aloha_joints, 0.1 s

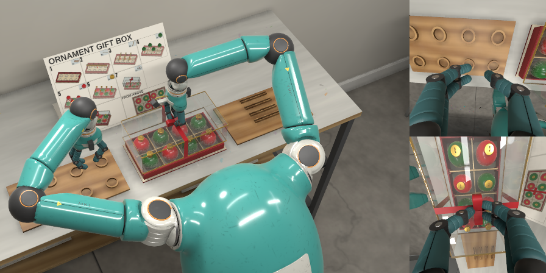R joints 149 47 -95 102 118 -79 81, 449 0 153, 6 0 -100, 100 0 6, 10, tips 0 -14 145, 12 14 146, -12 14 146. L joints 118 95 -70 120 -72 97 -37, 430 300 132, 1 4 -100, 0 -100 -4, 23, tips 0 21 145, 12 -19 146, -12 -19 147. Torso joints 360. Base. Camera -585 524 1543, 53 -33 -79, -47 -88 5
[2.059, 1.656, -1.224, 2.090, -1.252, 1.690, -0.637, 0.18, 0.000, 0.021, 0.145, 0.012, -0.019, 0.146, -0.012, -0.019, 0.147, 2.600, 0.822, -1.659, 1.778, 2.059, -1.386, 1.410, 0.08, 0.000, -0.014, 0.145, 0.012, 0.014, 0.146, -0.012, 0.014, 0.146, 0.360, 0.000, 0.000, 0.000]

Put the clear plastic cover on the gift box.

[2.059, 1.656, -1.224, 2.090, -1.252, 1.690, -0.637, 0.18, 0.000, 0.021, 0.145, 0.012, -0.019, 0.146, -0.012, -0.019, 0.147, 2.598, 0.824, -1.662, 1.792, 2.046, -1.376, 1.421, 0.00, 0.000, 0.003, 0.136, 0.012, -0.001, 0.140, -0.012, 0.000, 0.140, 0.360, 0.000, 0.000, 0.000]
